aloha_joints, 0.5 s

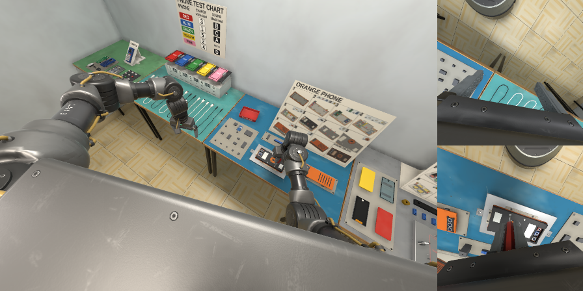R joints 20 -2 -9 77 10 -97 -14, 535 -211 98, 0 0 -100, -22 98 0, 16. L joints 71 37 -96 80 -70 -12 132, 533 314 169, 0 0 -100, 0 100 0, 110. Torso joints 945. Base. Camera 116 18 841, 50 13 -86, 26 -97 0
[1.238, 0.642, -1.679, 1.400, -1.219, -0.208, 2.306, 1.00, 0.344, -0.030, -0.151, 1.344, 0.179, -1.691, -0.250, 0.14, 0.945, 0.000, 0.000, 0.000]

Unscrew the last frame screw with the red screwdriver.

[1.238, 0.642, -1.679, 1.400, -1.219, -0.208, 2.306, 1.00, 0.378, -0.026, -0.273, 1.295, 0.680, -1.693, 0.479, 0.00, 0.945, 0.000, 0.000, 0.000]
